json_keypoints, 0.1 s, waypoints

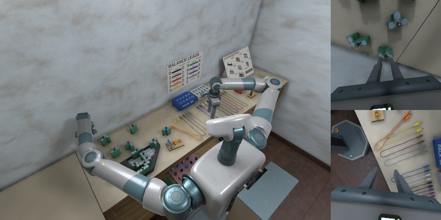R 451 -395 188, 0 0 -100, 87 -50 0, 60. L 863 411 113, 26 16 -95, -53 85 0, 30. Base. Camera -139 413 1093, 61 -43 -66, -60 -80 -5
{"right": {"points": [450.7, -395.0, 308.1, 416.3, -375.2, 188.0, 485.4, -415.3, 188.2]}, "left": {"points": [831.8, 391.9, 227.1, 849.9, 432.6, 112.9, 876.4, 390.4, 112.9]}, "base": [0.0, 0.0, 0.000]}

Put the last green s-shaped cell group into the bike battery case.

{"right": {"points": [450.6, -395.2, 308.2, 416.3, -375.3, 188.1, 485.4, -415.4, 188.3]}, "left": {"points": [832.0, 391.8, 227.2, 850.5, 432.4, 113.1, 876.7, 390.1, 113.1]}, "base": [0.0, -0.2, 0.000]}
